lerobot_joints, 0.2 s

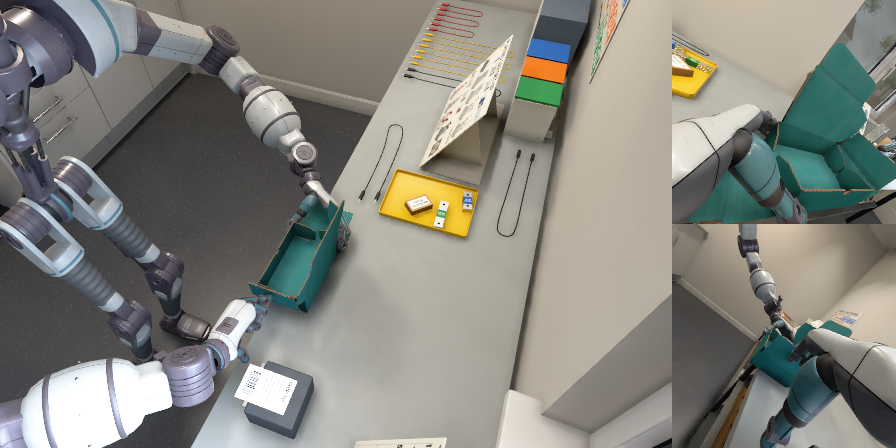R joints 59 55 -66 103 116 -41 -77, 592 -116 862, 14 37 -92, 0 93 38, 85, tips 21 -14 152, 22 129 153, 9 54 94. L joints 25 55 -40 98 137 -18 -19, 595 198 811, 1 -91 -41, -100 -1 -1, 119, tips 21 12 151, 30 -139 146, 7 -138 151. Torso joints 521. Base. Camera 960 -498 1878, -24 57 -79, 93 37 -1
{"right_j1.pos": 59.1, "right_j2.pos": 55.3, "right_j3.pos": -65.8, "right_j4.pos": 102.8, "right_j5.pos": 116.0, "right_j6.pos": -40.6, "right_j7.pos": -77.2, "right_grip.pos": 71, "right_thumb_x.pos": 21.1, "right_thumb_y.pos": -13.8, "right_thumb_z.pos": 151.8, "right_index_x.pos": 21.7, "right_index_y.pos": 129.2, "right_index_z.pos": 152.9, "right_middle_x.pos": 8.6, "right_middle_y.pos": 53.8, "right_middle_z.pos": 94.5, "left_j1.pos": 25.3, "left_j2.pos": 55.4, "left_j3.pos": -40.2, "left_j4.pos": 98.2, "left_j5.pos": 136.8, "left_j6.pos": -18.1, "left_j7.pos": -19.3, "left_grip.pos": 100, "left_thumb_x.pos": 20.8, "left_thumb_y.pos": 12.3, "left_thumb_z.pos": 150.7, "left_index_x.pos": 29.9, "left_index_y.pos": -139.0, "left_index_z.pos": 146.3, "left_middle_x.pos": 6.6, "left_middle_y.pos": -137.5, "left_middle_z.pos": 151.1, "t1.pos": 521.4, "forward.pos": 0.0, "left.pos": 0.0, "turn_left.pos": 0.0}

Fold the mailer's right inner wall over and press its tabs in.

{"right_j1.pos": 58.8, "right_j2.pos": 54.9, "right_j3.pos": -65.5, "right_j4.pos": 102.6, "right_j5.pos": 116.2, "right_j6.pos": -40.4, "right_j7.pos": -77.6, "right_grip.pos": 69, "right_thumb_x.pos": 21.1, "right_thumb_y.pos": -10.8, "right_thumb_z.pos": 152.8, "right_index_x.pos": 21.7, "right_index_y.pos": 126.2, "right_index_z.pos": 153.9, "right_middle_x.pos": 8.9, "right_middle_y.pos": 54.0, "right_middle_z.pos": 93.6, "left_j1.pos": 25.5, "left_j2.pos": 55.3, "left_j3.pos": -40.4, "left_j4.pos": 98.0, "left_j5.pos": 136.7, "left_j6.pos": -18.2, "left_j7.pos": -19.2, "left_grip.pos": 97, "left_thumb_x.pos": 18.2, "left_thumb_y.pos": -4.3, "left_thumb_z.pos": 153.6, "left_index_x.pos": 29.9, "left_index_y.pos": -135.4, "left_index_z.pos": 148.1, "left_middle_x.pos": 5.5, "left_middle_y.pos": -125.0, "left_middle_z.pos": 153.1, "t1.pos": 521.3, "forward.pos": 0.0, "left.pos": 0.1, "turn_left.pos": 0.0}
